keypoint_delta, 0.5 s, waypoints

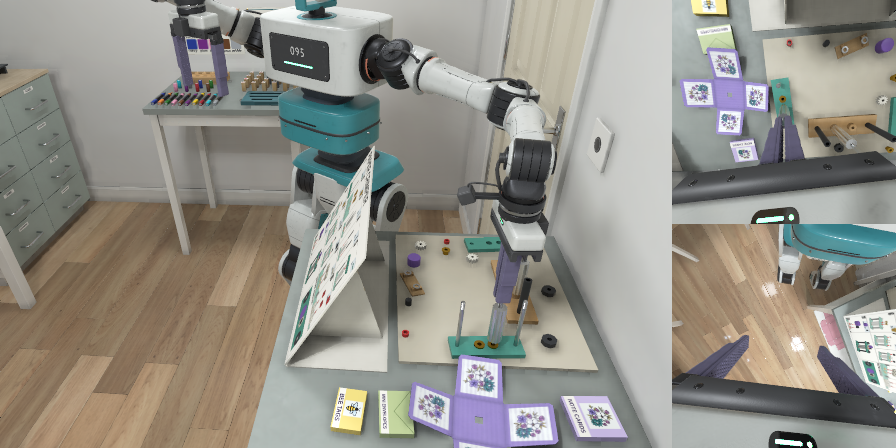R -329 373 1199, 0 100 0, 76 0 -65, 128. L 276 593 671, 0 100 0, 2 0 100, 5. Base. Camera 1539, -2 55 84, 100 3 0

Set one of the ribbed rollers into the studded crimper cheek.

R500500500 L500505500501500496501500505 B500500500
